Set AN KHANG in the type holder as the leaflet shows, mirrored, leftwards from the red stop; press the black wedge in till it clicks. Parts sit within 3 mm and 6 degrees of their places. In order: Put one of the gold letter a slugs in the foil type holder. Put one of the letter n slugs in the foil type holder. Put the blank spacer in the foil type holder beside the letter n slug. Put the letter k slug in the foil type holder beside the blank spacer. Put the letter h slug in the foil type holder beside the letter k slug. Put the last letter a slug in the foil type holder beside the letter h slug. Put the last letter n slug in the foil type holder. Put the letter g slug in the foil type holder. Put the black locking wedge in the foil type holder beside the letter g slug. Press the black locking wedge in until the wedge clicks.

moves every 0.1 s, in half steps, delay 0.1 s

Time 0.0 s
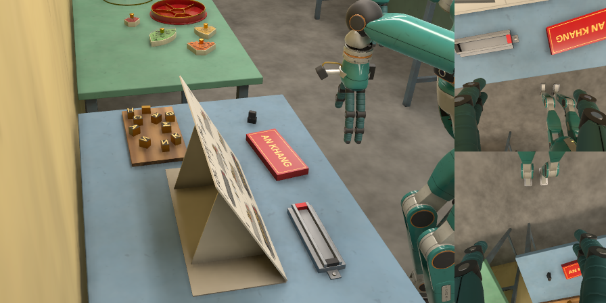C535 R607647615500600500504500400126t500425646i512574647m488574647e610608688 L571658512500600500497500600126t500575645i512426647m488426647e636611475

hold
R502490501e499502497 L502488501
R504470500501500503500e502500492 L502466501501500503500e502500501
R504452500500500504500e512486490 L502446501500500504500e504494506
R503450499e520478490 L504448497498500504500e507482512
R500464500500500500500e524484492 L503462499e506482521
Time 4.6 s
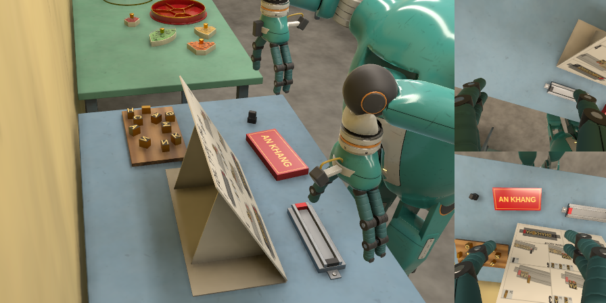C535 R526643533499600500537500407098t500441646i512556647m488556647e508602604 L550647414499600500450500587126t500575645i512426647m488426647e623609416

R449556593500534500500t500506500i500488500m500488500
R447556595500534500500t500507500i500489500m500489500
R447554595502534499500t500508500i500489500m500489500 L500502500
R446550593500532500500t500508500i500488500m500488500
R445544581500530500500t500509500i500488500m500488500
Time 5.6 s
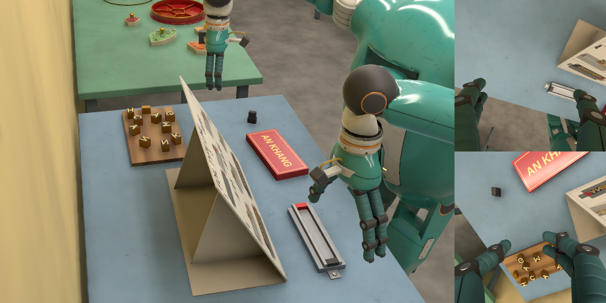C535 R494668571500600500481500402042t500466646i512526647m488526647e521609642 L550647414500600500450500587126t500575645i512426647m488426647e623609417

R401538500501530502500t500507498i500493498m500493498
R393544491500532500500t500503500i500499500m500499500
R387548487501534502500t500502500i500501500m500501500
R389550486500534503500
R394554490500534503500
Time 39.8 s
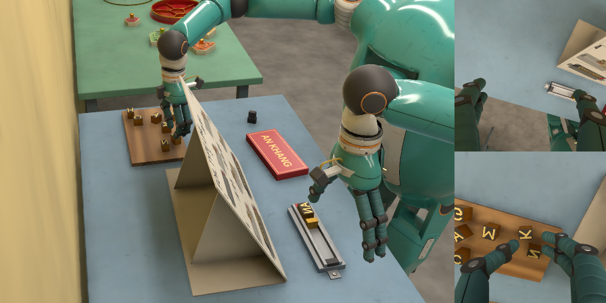C535 R472694554500600500556500417033t500475646i512525647m488524647e509629619 L550647414500600500450500587126t500575645i512426647m488426647e623609416

R501492512
R504506512
R503510508
R500504503
hold
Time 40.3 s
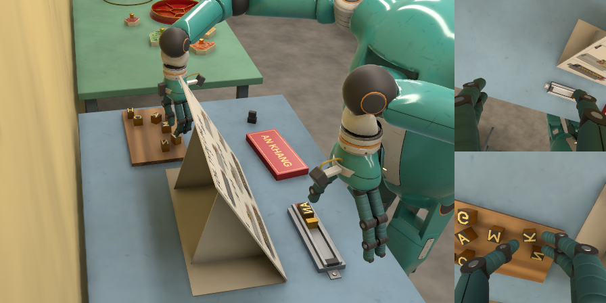C535 R472694556500600500556500417033t500475646i512525647m488524647e510629622 L550647414500600500450500587126t500575645i512426647m488426647e623609417

hold
R500506500
R500516500
R500524500502500499500
R500528500e498506497
R500524500500498500500e499504498
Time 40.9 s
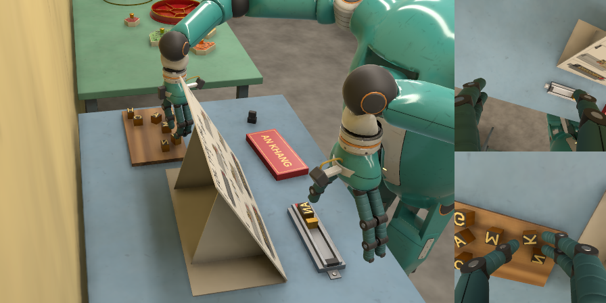C535 R472697556500600500556500417033t500475646i512525647m488524647e510631621 L550647414500600500450500587126t500575645i512426647m488426647e623609416

R500518500
hold
hold
R500500500
hold
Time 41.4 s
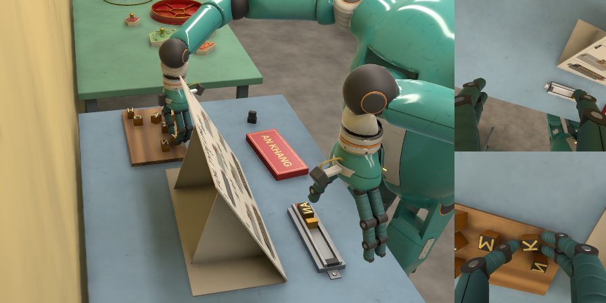C535 R472701556500600500557500418033t500475646i512525647m488524647e510632621 L550647414500600500450500587126t500575645i512426647m488426647e623609416

Rt500504500i500495500m500496500
Rt500512500i500488500m500488500
Rt500507500i500494500m500494500
Rt500504499i500497499m500497499
Rt500506496i500496497m500495497
Rt500510495i500493497m500492497
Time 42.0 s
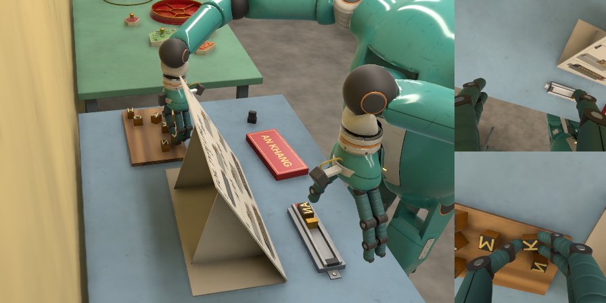C535 R472701557500600500557500418022t500480646i512519647m488519647e510632621 L550647414500600500450500587126t500575645i512426647m488426647e623609416

R500498500m500493497
R500488500t500510497i500493498m500492498
R500474500i500492498
R507460503500504500500
R517454507500508500500t500506498i500495499m500494498
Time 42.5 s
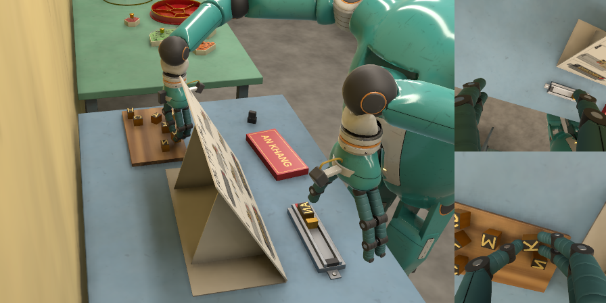C535 R472697557500600500556500417020t500481645i512519646m488519647e510629622 L550647414500600500450500587126t500575645i512426647m488426647e623609416

R537466518500514500500t500507498m500493498
R558484525500524500500t500509497i500493498
R581496530500534500500t500510496m500492497
R597498526500538500500
R605498513499540498500
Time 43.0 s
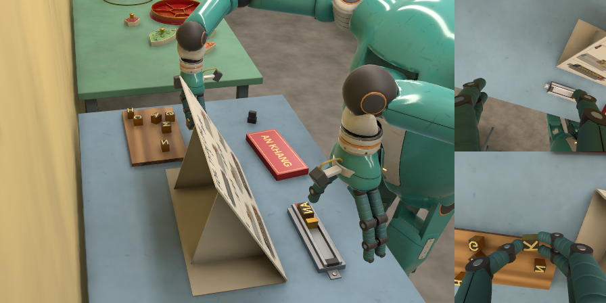C535 R490691563499600500534500406020t500481645i512519646m488519646e515624634 L550647414500600500450500587126t500575645i512426647m488426647e623609416

R604500497499540498500t500509497e512486521
R598500479500540497500
R594500462502540499500
R591502445502542499500
R585500429499544498500
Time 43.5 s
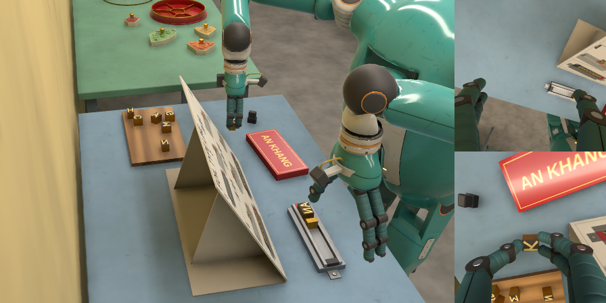C535 R515691558499600500500500400020t500481645i512519646m488519646e513626631 L550647414500600500450500587126t500575645i512426647m488426647e623609416

R579498414499546498500
R574500400499548498500
R567500391500550500500
R559500384500550500500
R552500381499550498500
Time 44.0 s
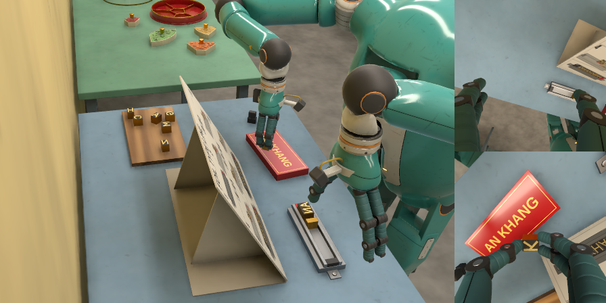C535 R537691529500600500453500412020t500481645i512519646m488519646e507637598 L550647414500600500450500587126t500575645i512426647m488426647e623609416

R546498378499550498500e512512363
R542498376500550500500
R539500376498550501500
R533500375498550501500
R529498376498548501500
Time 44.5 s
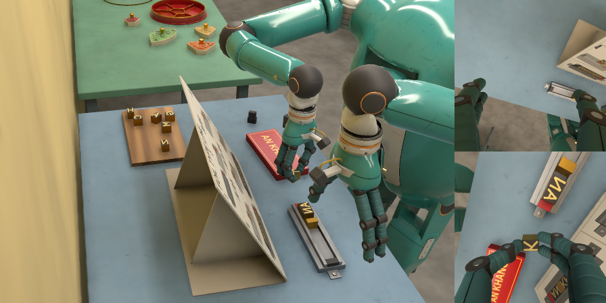C535 R548691499500600501421501439020t500481645i512518646m488519646e515639562 L550647414500600500450500587126t500575645i512426647m488426647e623609416

R526498385497544500500
R520502397497540500500
R513508419498532501500
R508514443498522501500
R502522469497512500500
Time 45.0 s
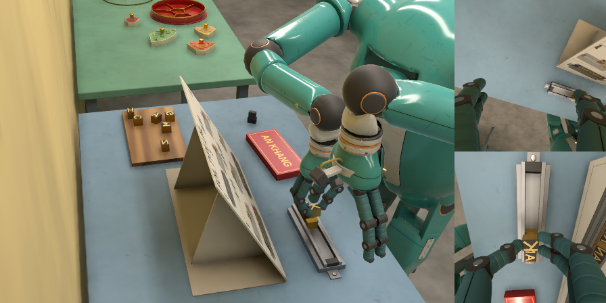C535 R555692472500600501404501472020t500481645i512518646m488519646e529639541 L550647414500600500450500587126t500575645i512426647m488426647e623609416

R501524487
R499516498
R500506500498500501500
hold
hold
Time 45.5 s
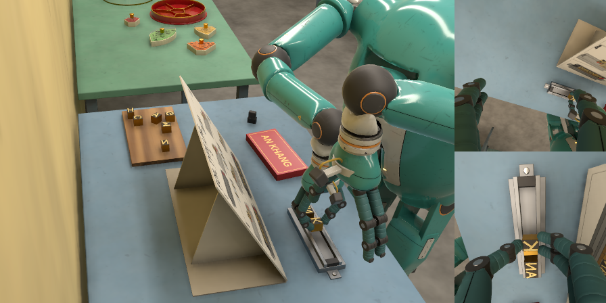C535 R555696469500600500403500475020t500481645i512518646m488519646e530641540 L550647414500600500450500587126t500575645i512426647m488426647e623609416

hold
R500502500501496502500
R502504499501492502500
R502506499
R500510500
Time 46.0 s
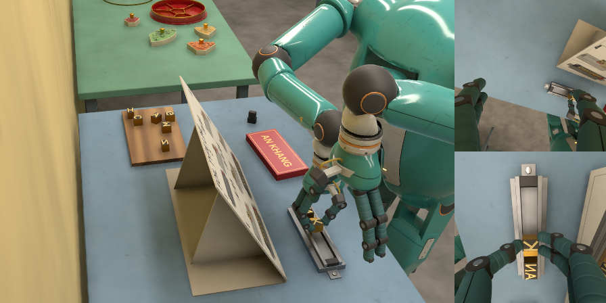C535 R555697469499600500404499472020t500481645i512518646m488519646e531641540 L550647414500600500450500587126t500575645i512426647m488426647e623609416

R500512500
R500510500
R500508503
R499504508
R498502511
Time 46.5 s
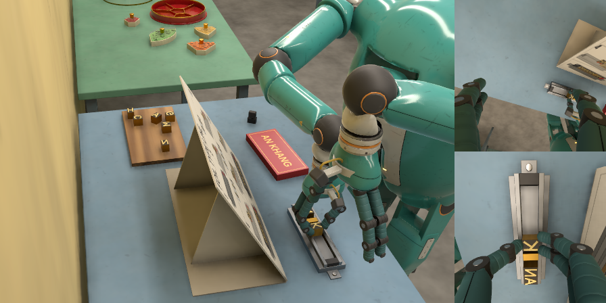C535 R555700470499600500404499472020t500481645i512518646m488519646e530642541 L550647414500600500450500587126t500575645i512426647m488426647e623609416

R497500512
R498500511
R498500511
R497502512
R497502512e491496509
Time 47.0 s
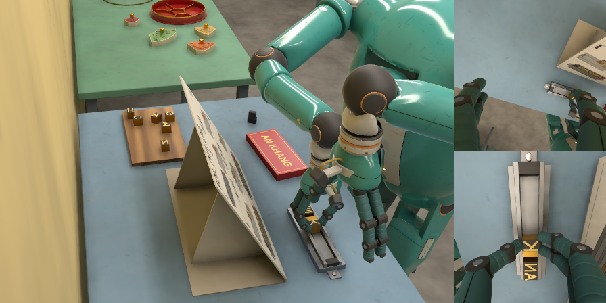C535 R554700473499600500404500472020t500481645i512518646m488519646e528643543 L550647414500600500450500587126t500575645i512426647m488426647e623609416

R497502510
R499500508
hold
hold
hold
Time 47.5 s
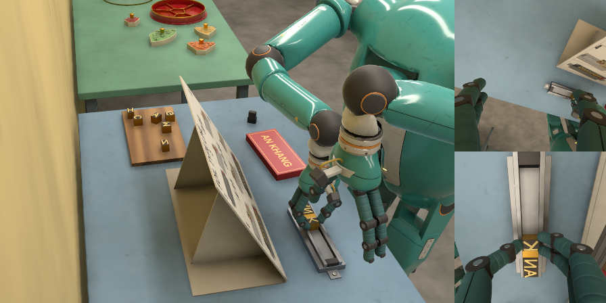C535 R554700474499600500404499472020t500481645i512518646m488519646e527643545 L550647414500600500450500587126t500575645i512426647m488426647e623609416

Rt500505499i500496499m500495499
Rt500501500i500499500m500499500
Rt500499500i500501500m500501500
Rt500498500i500503500m500503500
R498502501t500496500i500504500m500504500
Ri500504500m500504500
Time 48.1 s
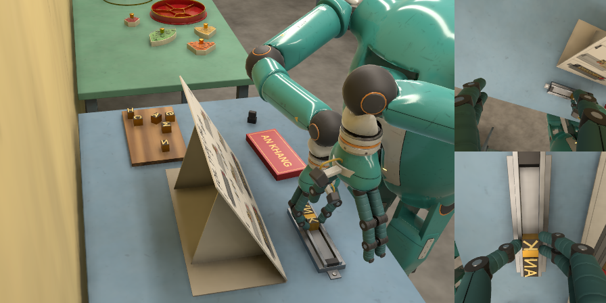C535 R554700474499600500404500472026t500478646i512521646m488522647e527643545 L550647414500600500450500587126t500575645i512426647m488426647e623609416

Rm500502500
Ri500504500
Rt500499500i500502500
Rt500499500m500501500
R502494499t500499500
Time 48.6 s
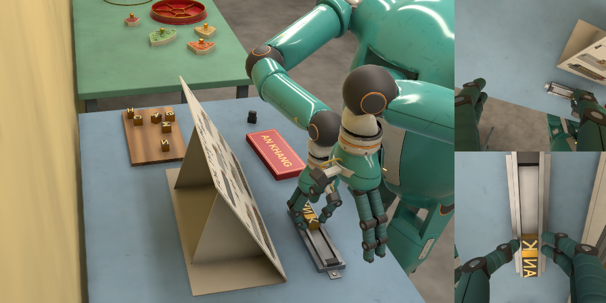C535 R554700474499600500404500472032t500476646i512525647m488524647e527643545 L550647414500600500450500587126t500575645i512426647m488426647e623609416

R502482499t500499500
R499470506
R494462516502504499500
R490464534500510497500
R484476560500516500500
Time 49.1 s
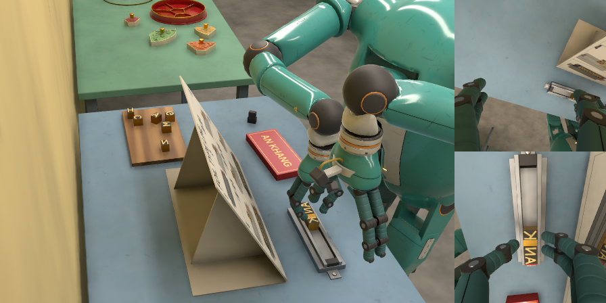C535 R553692478500600500403500475033t500475646i512525647m488524647e524640547 L550647414500600500450500587126t500575645i512426647m488426647e623609416

R476488586500524500500
R468490607500530500500e449506593
R465492619502534499500
R463492623502534499500
R460492622502534499500
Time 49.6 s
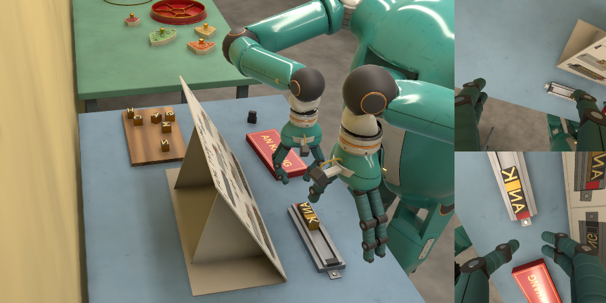C535 R544690507500600499400500503033t500475646i512525647m488524647e511642574 L550647414500600500450500587126t500575645i512426647m488426647e623609416

R456494620503536500500
R449494618503536500500
R444494617502534499500
R440494612502534499500
R434496607502534499500
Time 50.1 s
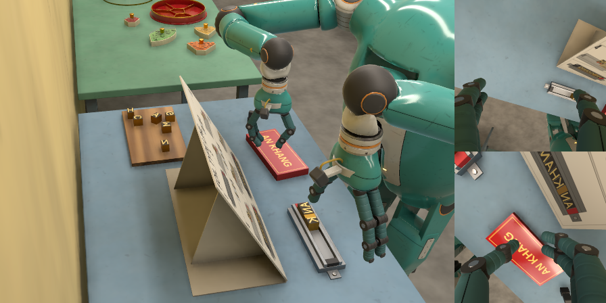C535 R529688539500600499406501535033t500475646i512525647m488524647e508639611 L550647414500600500450500587126t500575645i512426647m488426647e623609416

R424496604503536500500
R420498597503536500500e537452609
R412500593501534502500
R406500585500534500500
R399502575500534500500
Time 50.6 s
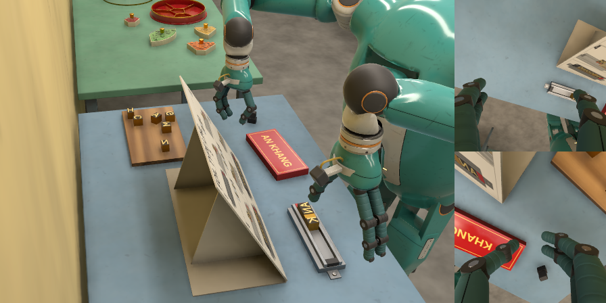C535 R506687565501600500423500564033t500475646i512525647m488524647e518628639 L550647414500600500450500587126t500575645i512426647m488426647e623609417

R391502568501534502500
R388504561501534502500
R385508553501536502500
R382508548501536502500
R379508540501534502500
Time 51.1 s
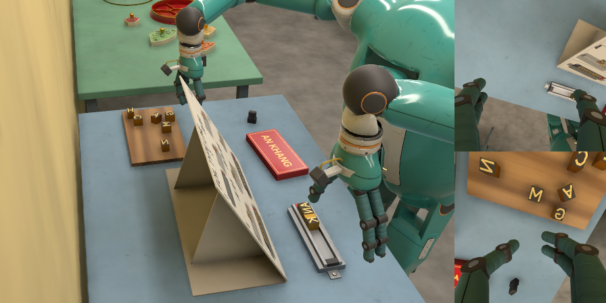C535 R474689581501600500449500586033t500475646i512525647m488524647e519627641 L550647414500600500450500587126t500575645i512426647m488426647e623609417

R380510532501534502500
R384510527501532502500
R392510521501530502500
R402510514500526503500
R423510509501520502500
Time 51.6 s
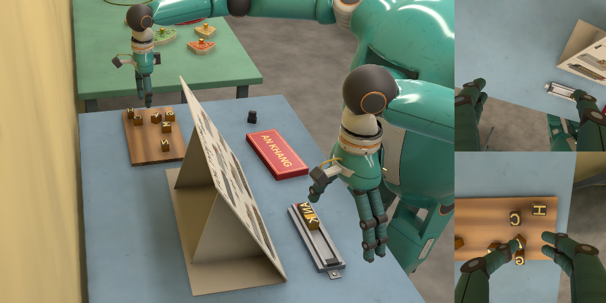C535 R444691588501600499476501597033t500475646i512525647m488524647e510632622 L550647414500600500450500587126t500575645i512426647m488426647e623609417

R449512505502514503500
R473512500
R489508498501502502500
hold
hold
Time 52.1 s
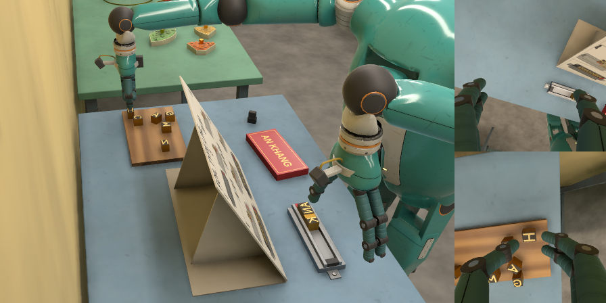C535 R437694589501600500483500599033t500475646i512525647m488524647e508633611 L550647414500600500450500587126t500575645i512426647m488426647e623609417

hold
R500508500501498502500
R500516500501496502500
R500524500501496502500
R499528498501496502500
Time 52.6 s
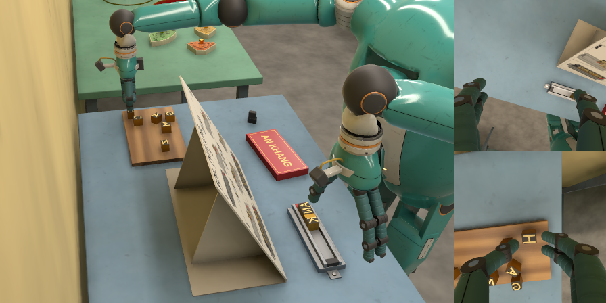C535 R436697589500600501481499598033t500475646i512525647m488524647e508634612 L550647414500600500450500587126t500575645i512426647m488426647e623609417

R499526498500496500500
R500518500500496500500
R500508500
R500502500
hold
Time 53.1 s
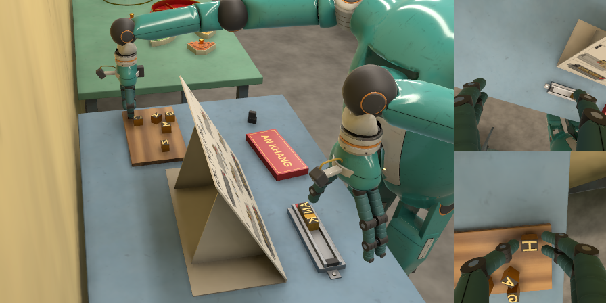C535 R436701589499600501478499598033t500475646i512525647m488524647e508636611 L550647414500600500450500587126t500575645i512426647m488426647e623609417

hold
Rt500509500i500492500m500491500
Rt500512500i500488500m500488500
Rt500508500i500492500m500492500
Rt500502498i500500499m500499498
Rt500506496i500498498m500496497
Rt500509495i500495497m500493496
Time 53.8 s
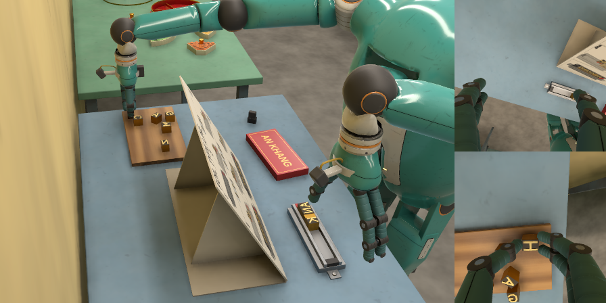C535 R436701589499600501478499598022t500480646i512519647m488519647e508636611 L550647414500600500450500587126t500575645i512426647m488426647e623609417

R500494500
R500482500499500498500t500509497i500494498m500491497
R503468500
R509456499499498498500i500498500m500490497
R523458498500494500500e508478549
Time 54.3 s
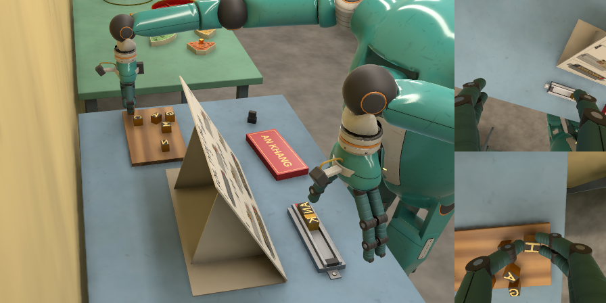C535 R437696588500600500478500598017t500483644i512514645m488519646e508634613 L550647414500600500450500587126t500575645i512426647m488426647e623609417

R544472496498488501500m500489497
R570490494499482498500
R591494489499478498500
R607500485500474500500
R618500479499472498500
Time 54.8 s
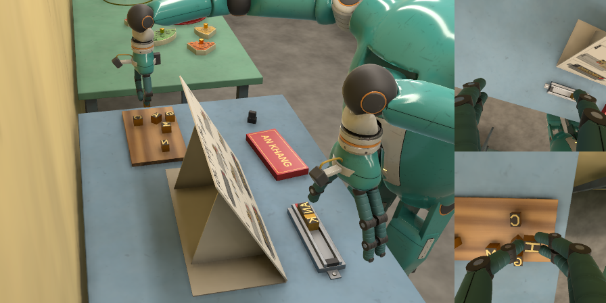C535 R457691586499600500461499592017t500483644i512515645m488520646e515630635 L550647414500600500450500587126t500575645i512426647m488426647e623609416

R622500471499470498500
R621500467500468497500
R620500461500468497500
R617500453499470498500e509486513
R612500444499470498500
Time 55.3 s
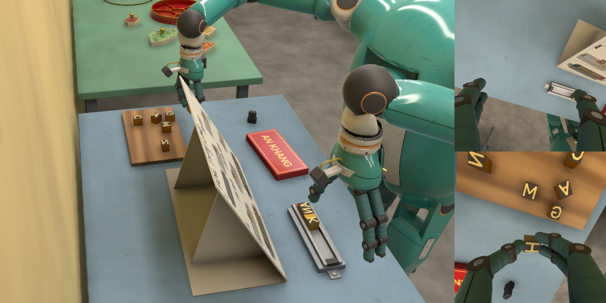C535 R487691578499600500438499579017t500483644i512515645m488519646e522626645 L550647414500600500450500587126t500575645i512426647m488426647e623609416

R607500436499470498500
R602500426499468496500
R596500421500468497500
R589500414499470498500
R581500407499470498500
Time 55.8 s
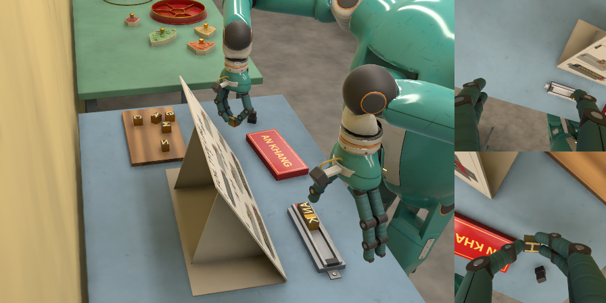C535 R515691560499600500418499557017t500483644i512515645m488519646e515634632 L550647414500600500450500587126t500575645i512426647m488426647e623609416

R575500402499470498500m500488496
R568500397499470498500e469532375
R562498391499470498500
R555498389500470500500
R551500387500470500500
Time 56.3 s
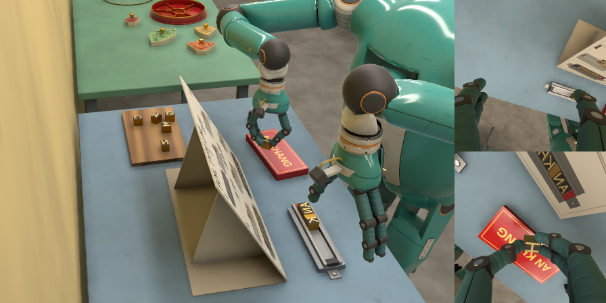C535 R536691529500600500404500529017t500483644i512515645m488519646e508643598 L550647414500600500450500587126t500575645i512426647m488426647e623609416

R548500385499470498500
R540500385497470500500
R536498383498470501500
R535498381498470501500
R532500381497470500500
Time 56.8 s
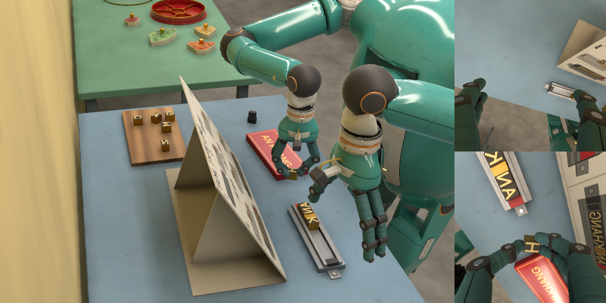C535 R547691500500600500400500503017t500483644i512515645m488519646e515643563 L550647414500600500450500587126t500575645i512426647m488426647e623609416

R528500384499470498500
R522498393497472500500
R517502411497478500500
R514512433498484501500
R507520455498488501500
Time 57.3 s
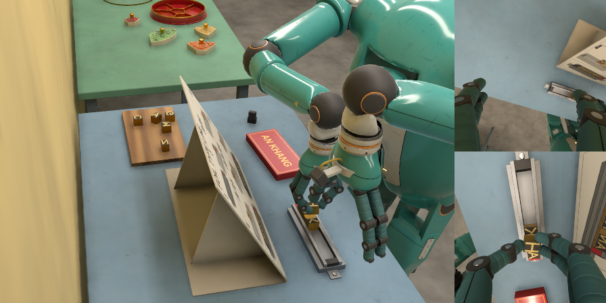C535 R555692472501600501402501479017t500483644i512515645m488519646e529639541 L550647414500600500450500587126t500575645i512426647m488426647e623609416

R502522479
R500518493
R499510498
hold
hold
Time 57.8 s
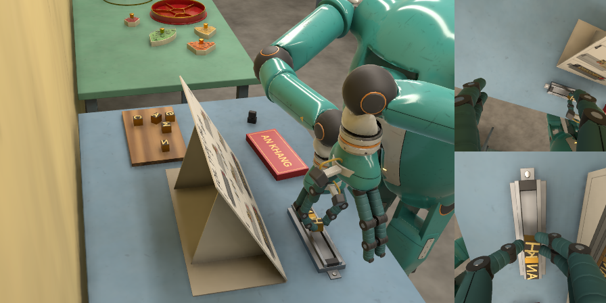C535 R556696468500600500403500475017t500483644i512515645m488519646e531641539 L550647414500600500450500587126t500575645i512426647m488426647e623609416

R500500500498498501500
R500504500498484501500
R500508497500468500500t500507498m500487495e500492497
R500510497500472500500
R500510497500488500500
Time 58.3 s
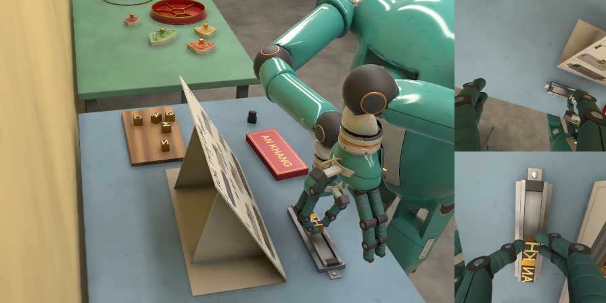C535 R556698467500600499409499459017t500483645i512514645m488519646e531640539 L550647414500600500450500587126t500575645i512426647m488426647e623609416

R502512499
R500510500
R498508504t500509497i500501501m500488496
R499506508
R497504510
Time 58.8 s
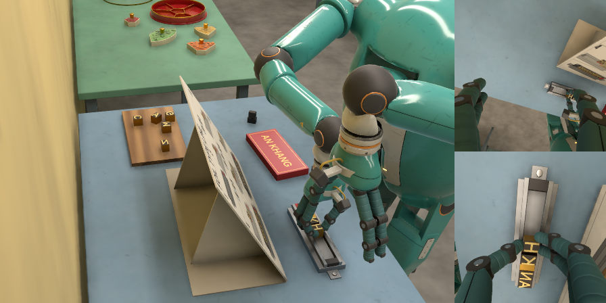C535 R556700468500600500409500458017t500483645i512515646m488519646e531642539 L550647414500600500450500587126t500575645i512426647m488426647e623609416

R497502510
R497502507i500499500
R498502504
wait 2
Rt500504499m500494498
Rt500501500m500499500
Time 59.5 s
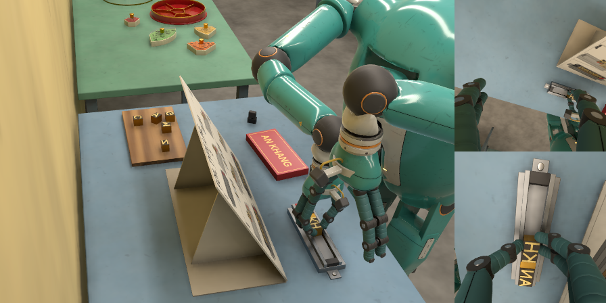C535 R555700469500600499409500459017t500483645i512515646m488519646e530642541 L550647414500600500450500587126t500575645i512426647m488426647e623609416

Rt500498500i500502500m500502500
Rt500497500i500503500m500503500
Rt500496500i500505500m500504500
Rt500495500i500509501m500506501
Ri500510501m500507501
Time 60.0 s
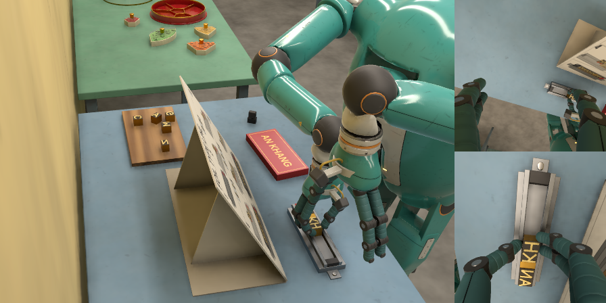C535 R555700469500600500409500459025t500478645i512518646m488521646e530642541 L550647414500600500450500587126t500575645i512426647m488426647e623609416

Rt500497500i500509501m500508501
Ri500508501m500501500
Ri500507501m500498500
R500494500
R500484500502500499500i500504501
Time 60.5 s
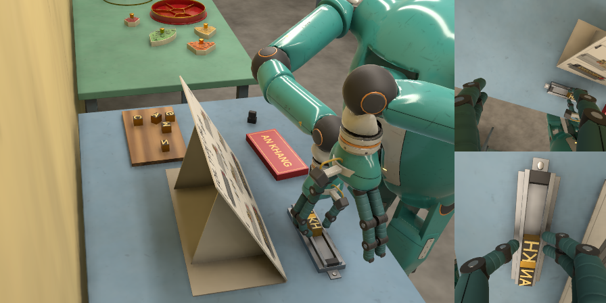C535 R555700470500600500409500459035t500475645i512529647m488525646e530642541 L550647414500600500450500587126t500575645i512426647m488426647e623609416

R499468506i500498500
R499456516500498500500i500496500
R498458538500496500500
R496470570500494500500
R490478596502490499500
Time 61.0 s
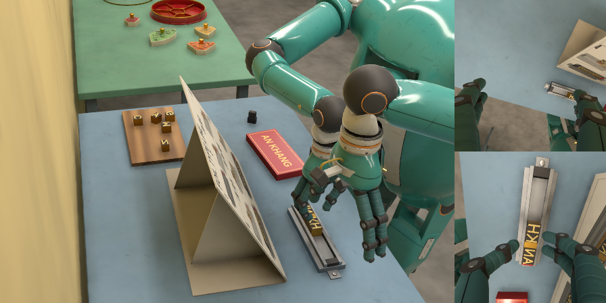C535 R554691478500600500410500456033t500475645i512525647m488525646e524639547 L550647414500600500450500587126t500575645i512426647m488426647e623609416

R484478615502488499500e443496588
R477476622502488499500
R471474624502488499500
R462474621502488499500e457478615
R452474618502488499500e463452623
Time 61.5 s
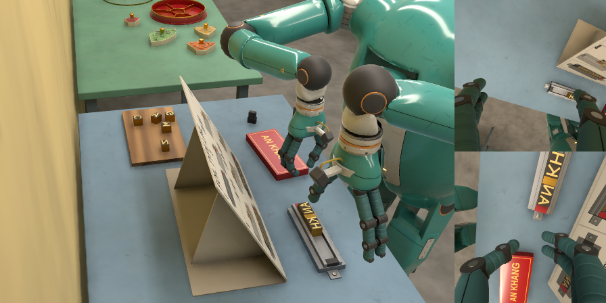C535 R547684510500600499416499446033t500475645i512525647m488525646e509636575 L550647414500600500450500587126t500575645i512426647m488426647e623609416

R445474616503488500500e476452631
R439476610502488499500e490464633
R431480606502486499500
R423484602502486499500
R416482595503488500500
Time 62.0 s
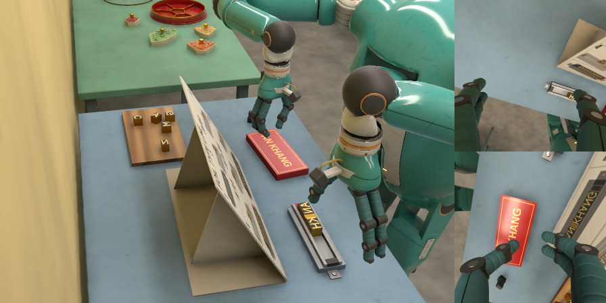C535 R529678540500600499423500436033t500475645i512525647m488525646e507626612 L550647414500600500450500587126t500575645i512426647m488426647e623609416

R411488591503488500500
R403496584502488499500
R398502578500488500500
R395508573501488502500
R394514569501488502500
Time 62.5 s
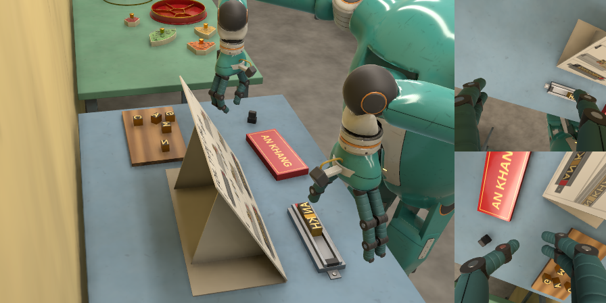C535 R501677563500600500430500428033t500475645i512525647m488525646e516620636 L550647414500600500450500587126t500575645i512426647m488426647e623609416

R391520564500486500500
R389526558500486500500
R387534552501488502500
R388542546501488502500
R399544541501488502500
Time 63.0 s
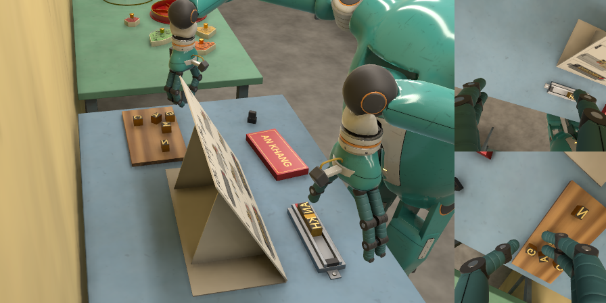C535 R471685578501600500439501421033t500475645i512525647m488525646e516623637 L550647414500600500450500587126t500575645i512426647m488426647e623609416

R416540531500490503500
R440534519500492503500
R465528510
R484518502501498502500
hold
